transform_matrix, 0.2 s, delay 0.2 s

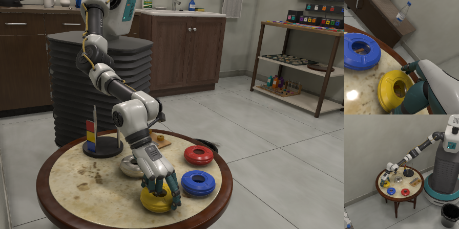R 548 -639 537, 2 -1 -100, 92 -38 2, 96, tips 15 -12 123, 24 106 124, 6 106 125, -10 40 66, -22 39 59. Base. Camera 769 -1250 1030, -29 88 -38, 94 34 6
matrix: 0.381 0.924 0.022 0.548 0.925 -0.381 -0.010 -0.639 -0.001 0.024 -1.000 0.537; gripper: 0.096; thumb: 0.015 -0.012 0.123; index: 0.024 0.106 0.124; middle: 0.006 0.106 0.125; ring: -0.010 0.040 0.066; little: -0.022 0.039 0.059
base: 0.000 0.000 0.000

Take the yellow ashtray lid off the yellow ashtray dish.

matrix: 0.381 0.924 0.023 0.548 0.925 -0.381 -0.010 -0.639 0.000 0.025 -1.000 0.538; gripper: 0.085; thumb: 0.015 -0.002 0.124; index: 0.024 0.094 0.125; middle: 0.006 0.094 0.125; little: -0.021 0.039 0.059
base: 0.000 0.000 -0.001
